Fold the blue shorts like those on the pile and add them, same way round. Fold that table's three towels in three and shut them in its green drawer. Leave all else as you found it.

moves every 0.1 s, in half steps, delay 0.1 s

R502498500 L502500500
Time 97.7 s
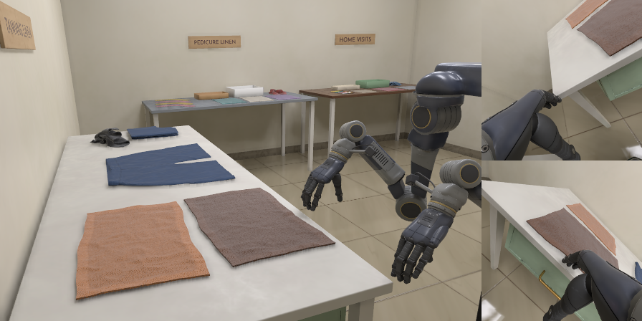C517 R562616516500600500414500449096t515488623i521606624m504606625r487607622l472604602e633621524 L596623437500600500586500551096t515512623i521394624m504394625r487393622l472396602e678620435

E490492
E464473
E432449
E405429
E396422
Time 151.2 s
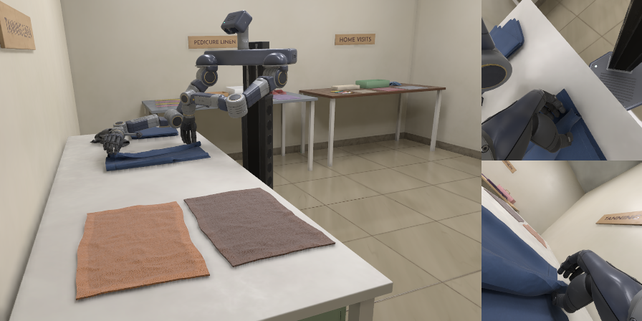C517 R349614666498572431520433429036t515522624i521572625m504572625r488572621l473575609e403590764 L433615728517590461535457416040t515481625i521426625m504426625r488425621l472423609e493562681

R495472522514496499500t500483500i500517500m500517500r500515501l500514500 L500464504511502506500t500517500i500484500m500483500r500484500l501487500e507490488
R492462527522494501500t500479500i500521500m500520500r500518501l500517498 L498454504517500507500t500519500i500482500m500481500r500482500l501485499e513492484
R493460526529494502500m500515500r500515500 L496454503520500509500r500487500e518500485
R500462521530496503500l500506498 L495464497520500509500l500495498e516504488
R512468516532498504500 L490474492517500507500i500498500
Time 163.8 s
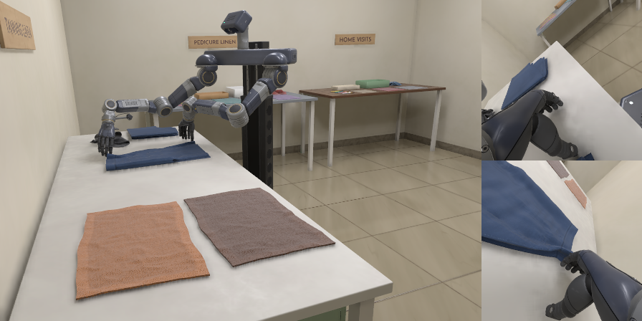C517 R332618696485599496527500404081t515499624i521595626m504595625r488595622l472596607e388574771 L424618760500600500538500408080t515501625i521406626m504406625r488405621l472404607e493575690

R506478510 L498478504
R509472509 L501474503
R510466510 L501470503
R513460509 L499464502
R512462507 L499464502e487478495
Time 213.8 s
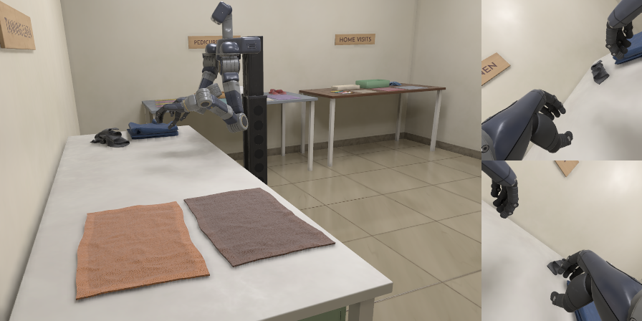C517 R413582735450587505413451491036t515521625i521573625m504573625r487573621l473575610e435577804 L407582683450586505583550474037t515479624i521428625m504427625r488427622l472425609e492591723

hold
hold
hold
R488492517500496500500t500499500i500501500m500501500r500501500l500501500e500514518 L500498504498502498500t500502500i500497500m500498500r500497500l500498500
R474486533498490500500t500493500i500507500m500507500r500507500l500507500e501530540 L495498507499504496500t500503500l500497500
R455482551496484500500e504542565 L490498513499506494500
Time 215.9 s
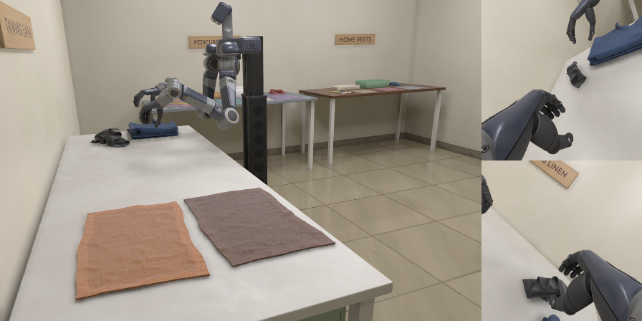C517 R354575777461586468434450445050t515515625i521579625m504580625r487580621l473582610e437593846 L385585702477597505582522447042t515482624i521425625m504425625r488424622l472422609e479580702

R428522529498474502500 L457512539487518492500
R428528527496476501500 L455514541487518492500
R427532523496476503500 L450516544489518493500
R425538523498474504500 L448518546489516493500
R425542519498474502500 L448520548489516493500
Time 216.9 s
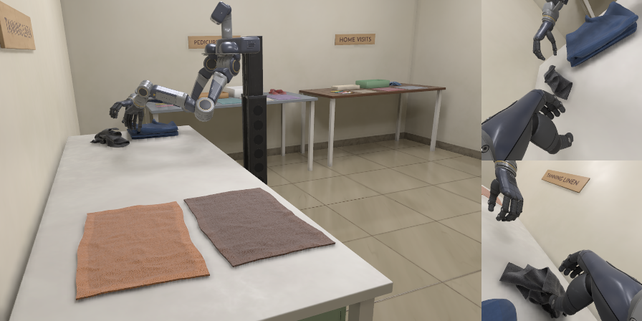C517 R319593786476584451461445426050t515515625i521579625m504580625r487580621l473582610e411582850 L361594721490599492565500424042t515482624i521425625m504425625r488424622l472422609e453568698

R504498499 L504498500
L502498500498500500500
hold
L502498502500500500500
R502500500
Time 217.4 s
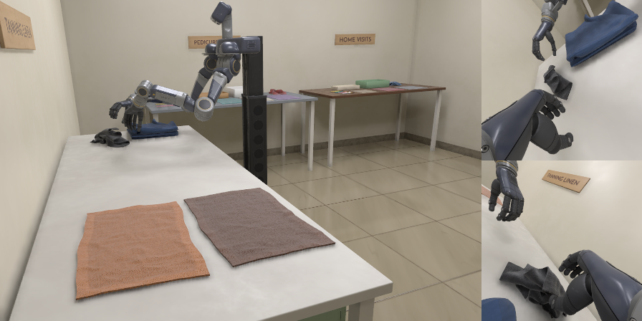C517 R319593786475584451461446426050t515515625i521579625m504580625r487580621l473582610e412582849 L361594721490599491565500424042t515482624i521425625m504425625r488424622l472422609e453568698

R500504498
R499508494
R497514492 L502500500
R496522487
R496522485
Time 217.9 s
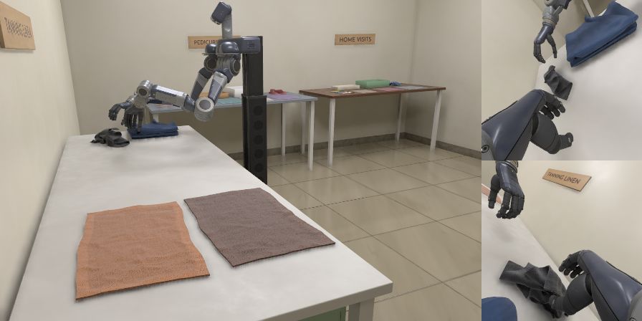C517 R318596784475584452461446426050t515515625i521579625m504580625r487580621l473582610e411581848 L361594721490599491565500424042t515482624i521425625m504425625r488424622l472422609e453568698

R496522487500500502500
R496522487
R494522487
R494522487
R496522487
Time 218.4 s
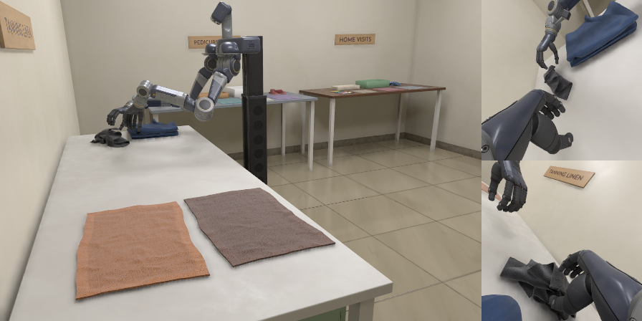C517 R316603780475584451462445426050t515515625i521579625m504580625r487580621l473582610e410580846 L361594721490599491565500424042t515482624i521425625m504425625r488424622l472422609e453568698

R497516490
R499512494
R500506498
hold
hold
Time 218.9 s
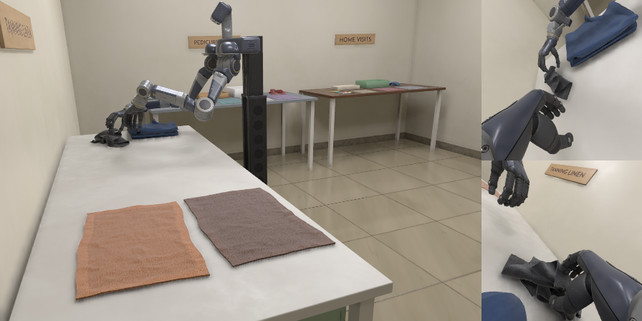C517 R315606778475584452462445426050t515515625i521579625m504580625r487580621l473582610e409580845 L361594721490599491565500424042t515482624i521425625m504425625r488424622l472422609e453568698

hold
R502498500
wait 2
Rt500507500i500495500m500495500r500495500l500497500
hold
Rt500507500i500495500m500495500r500495500l500497500
Rt500505500i500495500m500495500r500495500l500497500
Rt500505500i500495500m500495500r500495500l500497500
Rt500505500i500495500m500495500r500496500l500497500
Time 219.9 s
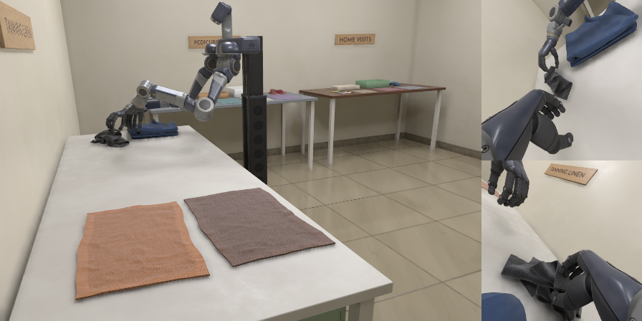C517 R315606778475584452462445426033t515524625i521572625m504572625r487572621l473577610e409580845 L361594721490599491565500424042t515482624i521425625m504425625r488424622l472422609e453568698

Rt500505500i500495500m500495500r500496500l500496500
Rt499505500i500495500m500495500r500496500
Rt499505500i500495500m500495500r500496500l500496500
Rt500505500i500495500m500495500r500496500l500496500
Rt500505500i500495500m500495500r500496500l500496500
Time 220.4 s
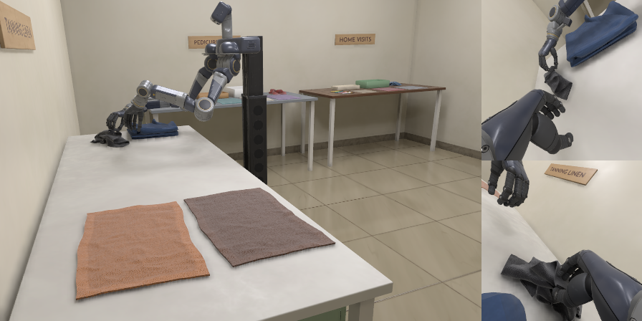C517 R315606778475584452462445426019t515531625i521564625m504564625r487566621l472572610e409580845 L361594721490599491565500424042t515482624i521425625m504425625r488424622l472422609e453568698

Rt500506500i500495500m500495500r500496500l500495500
Rt500505500i500495500m500495500r500496500l500495500
Rt500506500i500495500m500495500r500496500l500494500
Rt500506500i500495500m500495500r500496500l500494500
Rt500506500i500494500m500495500r500496500l500494500
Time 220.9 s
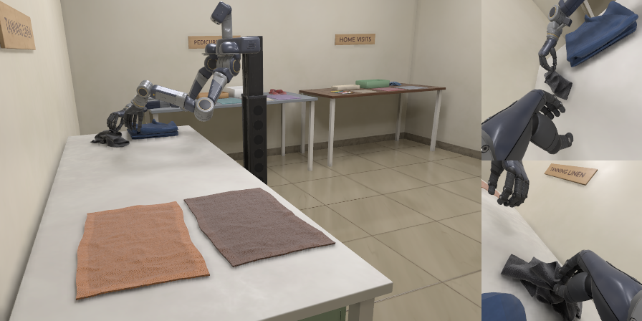C517 R315606778475584452462445426004t515538625i521557626m504557626r487560621l472563610e409580845 L361594721490599491565500424042t515482624i521425625m504425625r488424622l472422609e453568698

Rt500507500i500494500m500494500r500496500l500494500
Rt500507499i500493499m500493499r500495500l500494500
Rt500503498i500491498m500492498r500495500l500494500
Rm500491498r500495500l500494500
Rt502525492i499487495m500492496r500492500l501493499
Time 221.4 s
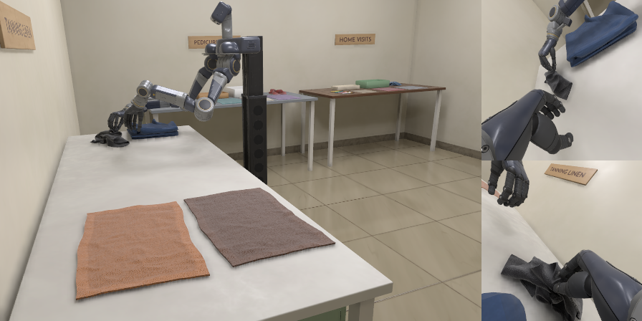C517 R315606778475584451462445426002t515535626i521552626m504553627r487553621l472554610e409580845 L361594721490599491565500424042t515482624i521425625m504425625r488424622l472422609e453568698

Rt504543482i498482491m501490494
Rt507554471i497476487m501487491
Rl500499500
Rt506548472
hold
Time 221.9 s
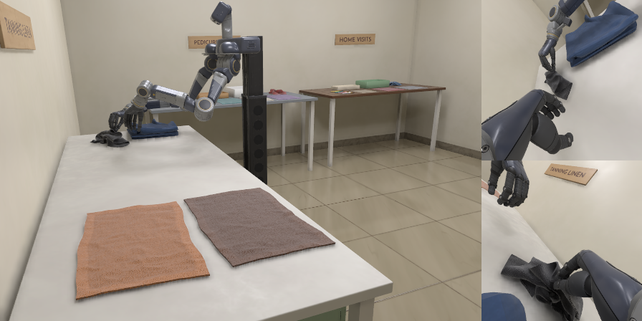C517 R315606778475584451462445426000t518542626i522555627m509557628r487547621l472549609e409580845 L361594721490599491565500424042t515482624i521425625m504425625r488424622l472422609e453568698

hold
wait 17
R502488500
R502476500
R502462500
R502454498
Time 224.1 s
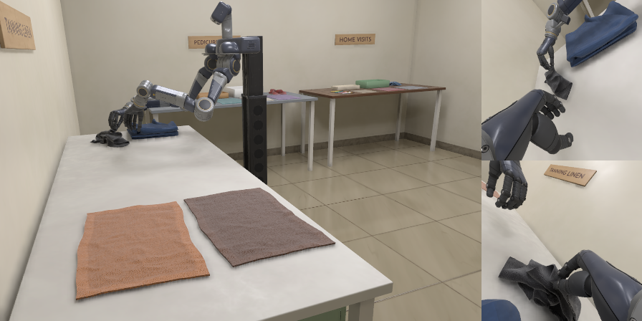C517 R315601777475584452462445426000t518542626i522555627m509557628r487547621l472549609e409579845 L361594721490599491565500424042t515482624i521425625m504425625r488424622l472422609e453568698

R502448498
R500448498
R500448500
R502450500
R502450500
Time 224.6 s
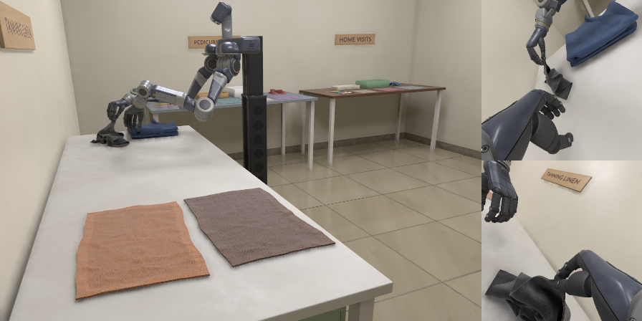C517 R314588777475584452461445426000t518542626i522555627m509557628r487547621l472549609e406577846 L361594721490599491565500424042t515482624i521425625m504425625r488424622l472422609e453568698

R502450500498498500500
R502450502496498501500
R500450502496500503500
R500450502496500503500
R502450502496500501500e485488506
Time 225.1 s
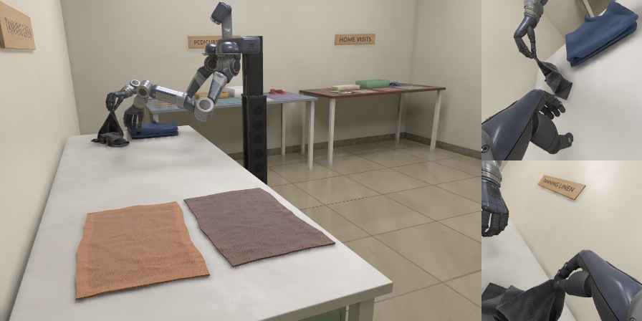C517 R314574777473582449463442427000t518542626i522555627m509557628r487547621l472549609e403575846 L361594721490599491565500424042t515482624i521425625m504425625r488424622l472422609e453568698

R501450504494500501500e485486508
R500448504494500503500
R500450504496500503500
R501450504496500501500
R499450506496500503500
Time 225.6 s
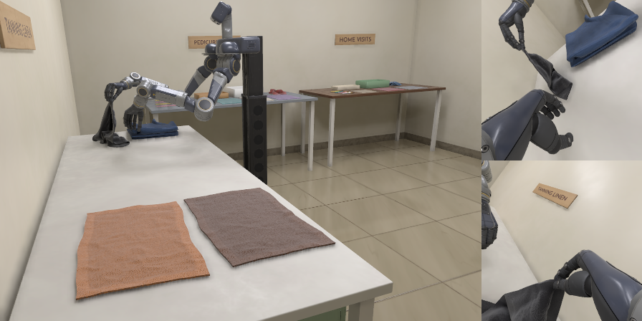C517 R314561777472579445464439430000t518542626i522555627m509557628r487547621l472549609e400571847 L361594721490599491565500424042t515482624i521425625m504425625r488424622l472422609e453568698

R499452506496500503500
R501460504496500501500
R501472504
R502484502498500502500
hold
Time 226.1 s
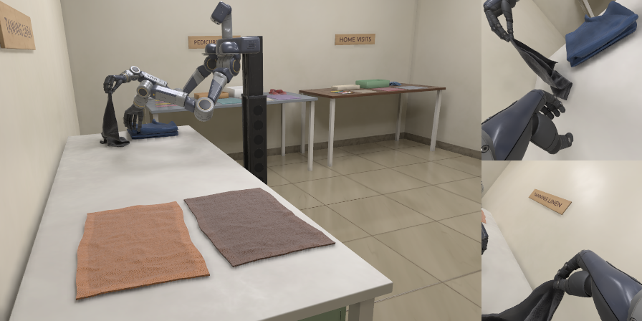C517 R313552778471577443465436432000t518542626i522555627m509557628r487547621l472549609e397569847 L361594721490599491565500424042t515482624i521425625m504425625r488424622l472422609e453568698

hold
hold
hold
hold
hold
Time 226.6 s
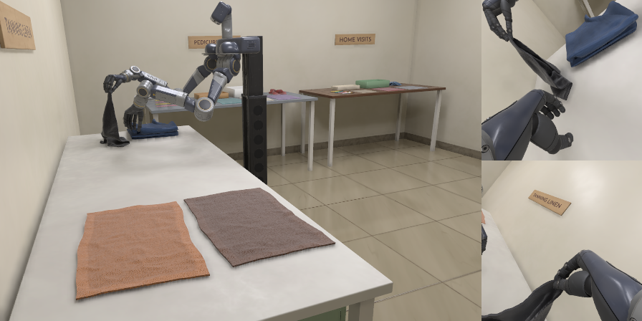C517 R313552778470577443465436432000t518542626i522555627m509557628r487547621l472549609e398569847 L361594721490599491565500424042t515482624i521425625m504425625r488424622l472422609e453568698

hold
hold
hold
hold
hold
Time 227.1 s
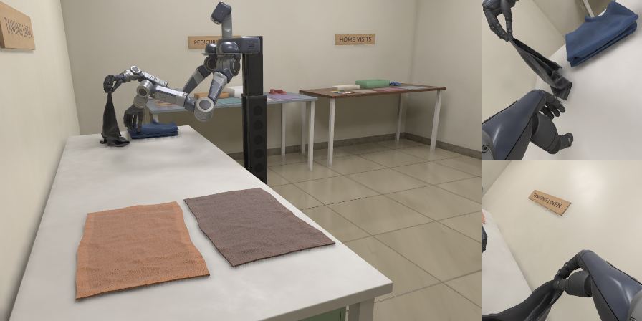C517 R313552778470577443465436432000t518542626i522555627m509557628r487547621l472549609e398569847 L361594721490599491565500424042t515482624i521425625m504425625r488424622l472422609e453568698

hold
hold
hold
hold
hold
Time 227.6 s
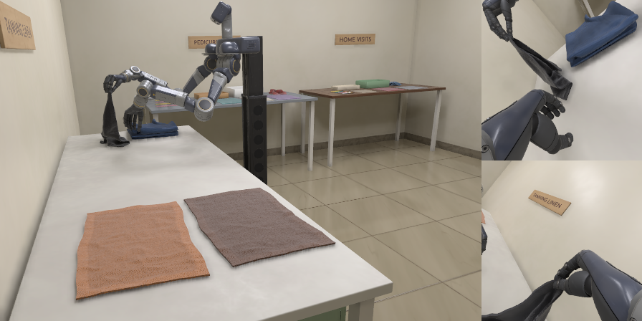C517 R313552778470577443465436432000t518542626i522555627m509557628r487547621l472549609e398569847 L361594721490599491565500424042t515482624i521425625m504425625r488424622l472422609e453568698

hold
hold
hold
hold
hold
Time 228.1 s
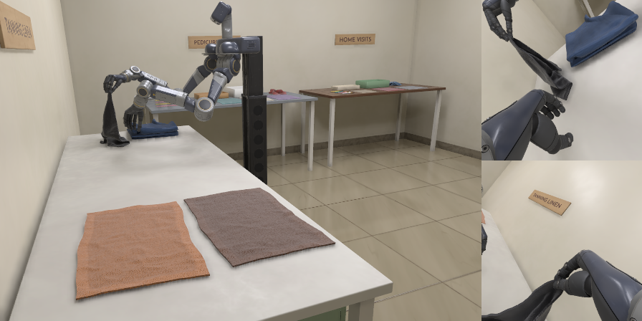C517 R313552778470577443465436432000t518542626i522555627m509557628r487547621l472549609e398569847 L361594721490599491565500424042t515482624i521425625m504425625r488424622l472422609e453568698

hold
hold
hold
hold
hold
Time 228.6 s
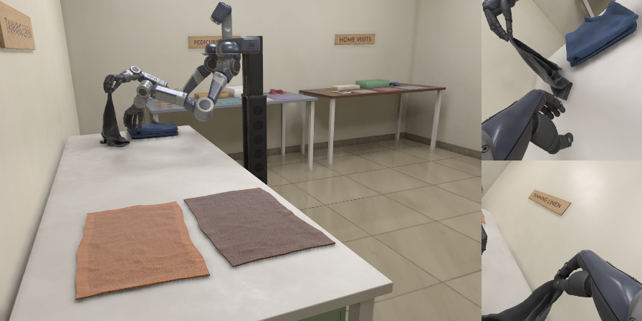C517 R313552778470577443465436432000t518542626i522555627m509557628r487547621l472549609e398569847 L361594721490599491565500424042t515482624i521425625m504425625r488424622l472422609e453568698

hold
hold
hold
hold
hold
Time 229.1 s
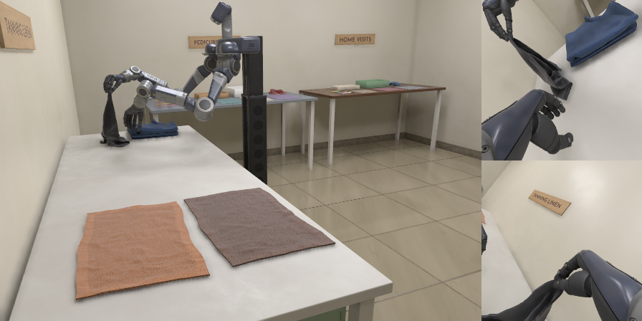C517 R313552778470577443465436432000t518542626i522555627m509557628r487547621l472549609e398569847 L361594721490599491565500424042t515482624i521425625m504425625r488424622l472422609e453568698

hold
hold
hold
hold
hold
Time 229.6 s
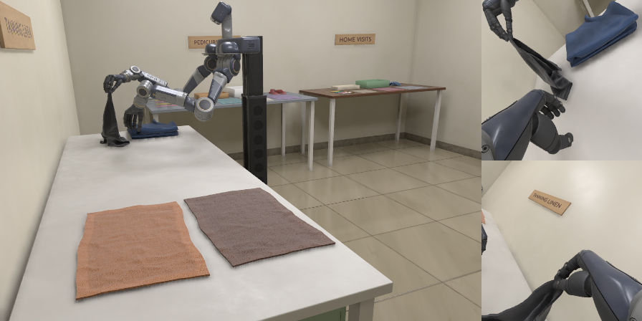C517 R313552778470577443465436432000t518542626i522555627m509557628r487547621l472549609e398569847 L361594721490599491565500424042t515482624i521425625m504425625r488424622l472422609e453568698

hold
hold
hold
hold
hold
hold
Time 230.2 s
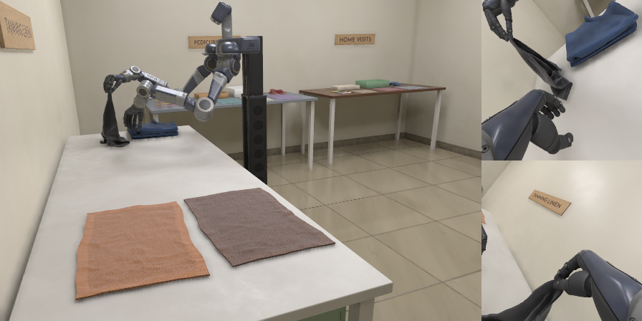C517 R313552778470577443465436432000t518542626i522555627m509557628r487547621l472549609e398569847 L361594721490599491565500424042t515482624i521425625m504425625r488424622l472422609e453568698

hold
R501498506 L493502507
R499498510 L484506514
R496496516 L475512521
R496496520500498500500 L469516526500502500500
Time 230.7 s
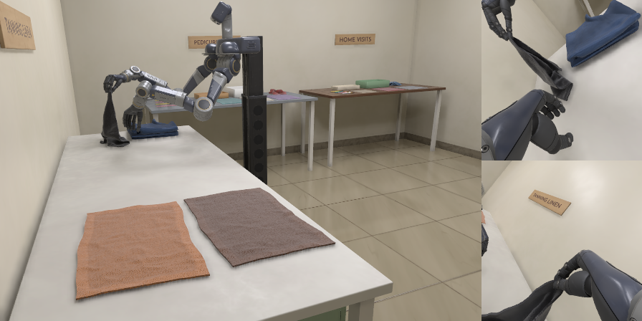C517 R313552779470577443465436432000t518542626i522555627m509557628r487547621l472549609e397569848 L358596723490599491565500424042t515482624i521425625m504425625r488424622l472422609e450568699

R495496524 L464516528
R495496522500498500500 L464516528500502502500e466486512
R496496520 L466516528
R496496520500498500500 L466516528
R495496522500498500500 L464514528
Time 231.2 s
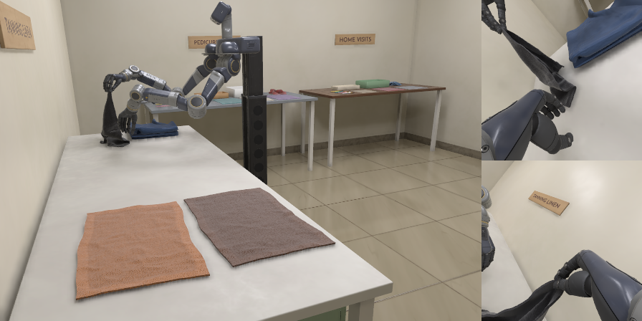C517 R311551785472577442466436431000t518542626i522555627m509557628r487547621l472549609e396567850 L348601731489599491564500423042t515482624i521425625m504425625r488424622l472422609e442565703

R493496521 L464516530500502500500
R494496519500498500500 L466516530
R496496520 L464516528
R495496522500498500500 L464516528500502502500
R496496520 L467516526
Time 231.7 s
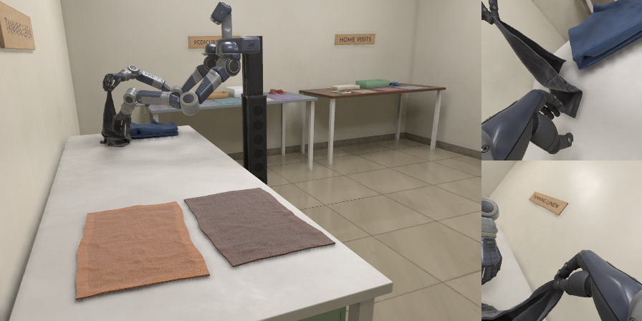C517 R308551790473577442467436431000t518542626i522555627m509557628r487547621l472549609e394565852 L338606738490599491563500422042t515482624i521425625m504425625r488424622l472422609e432561710

R498496516 L475512521
R499496510 L484508516
R501496506500498500500 L493502507
L500500502
R504498499500500500500
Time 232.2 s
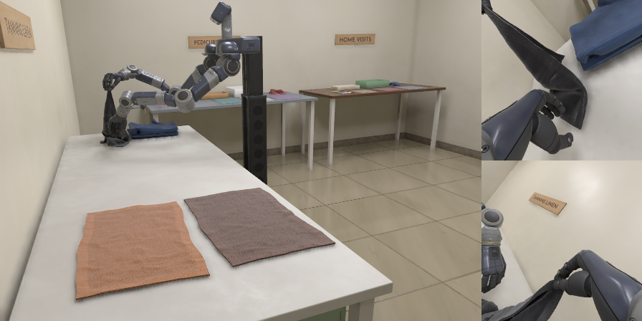C517 R307550794474577442468436430000t518542626i522555627m509557628r487547621l472549609e394564852 L332608743489599491563500422042t515482624i521425625m504425625r488424622l472422609e428559714

hold
hold
R502500500
hold
L504496499
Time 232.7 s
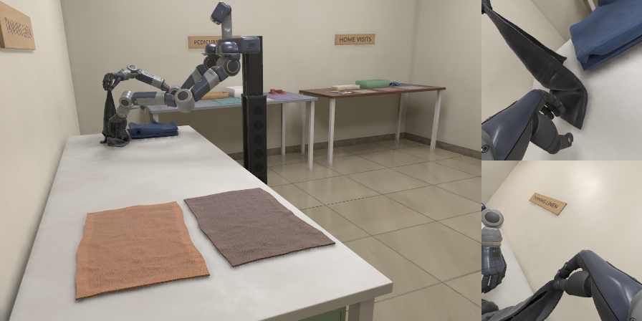C517 R307550793474577442468436430000t518542626i522555627m509557628r487547621l472549609e394564852 L332608743489599491563500422042t515482624i521425625m504425625r488424622l472422609e428559714

hold
L502498498
hold
hold
hold
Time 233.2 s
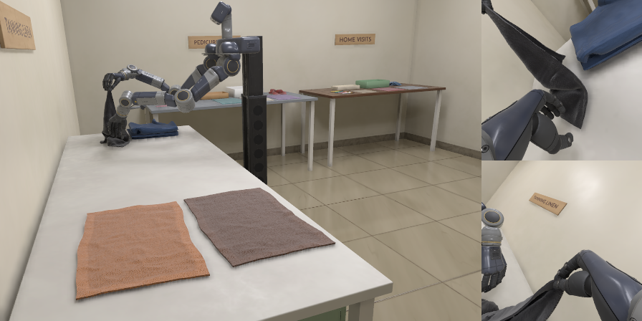C517 R307550793474577442468436430000t518542626i522555627m509557628r487547621l472549609e394564852 L332608742489599491563500422042t515482624i521425625m504425625r488424622l472422609e428559714

hold
hold
hold
hold
hold
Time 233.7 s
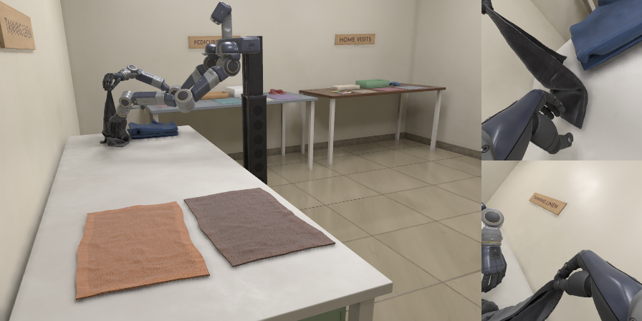C517 R307550793474577442468436430000t518542626i522555627m509557628r487547621l472549609e394564852 L332608742489599491563500422042t515482624i521425625m504425625r488424622l472422609e428559714

hold
L503506504
L503514506
L501524510
L501530512
L501532510
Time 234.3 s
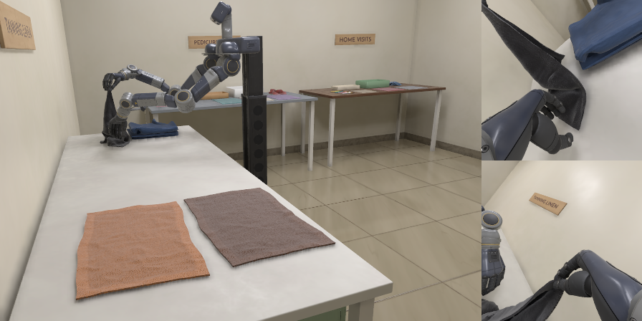C517 R307550793474577442468436430000t518542626i522555627m509557628r487547621l472549609e394564852 L332612744489599491563500422042t515482624i521425625m504425625r488424622l472422609e428561716

L501532506
L501526504500502500500
L502518502
L502508500
hold
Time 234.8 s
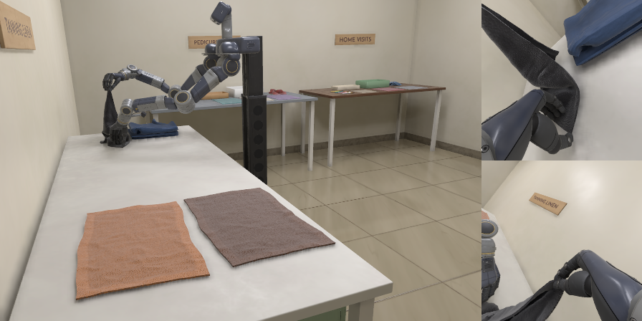C517 R307550793474577442468436430000t518542626i522555627m509557628r487547621l472549609e394564852 L331620745489599492562500421042t515482624i521425625m504425625r488424622l472422609e427562719

L504498500
hold
hold
L502500500
L502504500
L502504500
